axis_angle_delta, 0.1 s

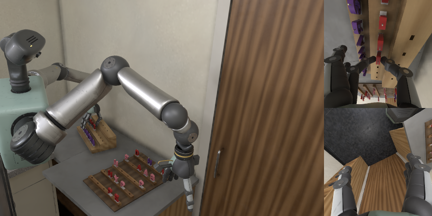R 501 -451 1297, 0 0 -100, 0 100 0, 126, tips 0 -75 145, 23 74 147, 0 74 147, -23 74 147. L 433 642 961, -3 -21 -98, 99 11 -5, 9, tips 0 15 145, 23 -78 145, 0 -12 146, -23 -78 145. Base. Camera 101 -1130 2006, 38 81 -45, 92 -40 5

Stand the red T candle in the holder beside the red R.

right position: 0.0 0.0 0.0; rotation: 0.98 0.20 0.04 0.1
left position: 0.0 0.0 0.0; gripper: 1.7; thumb: 0.0 0.5 0.0; index: 0.0 0.0 0.0; middle: 0.0 -0.4 0.0; ring: 0.0 0.0 0.0
base: 0.0 0.0 0.0
